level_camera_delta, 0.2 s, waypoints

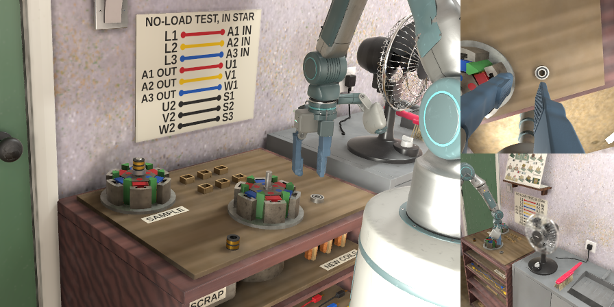R 240 507 1332, 5 100 1, 99 -5 15, 40. Camera 604, 2 34 94, 100 -6 0

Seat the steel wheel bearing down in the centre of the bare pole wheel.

R523536517501503497500
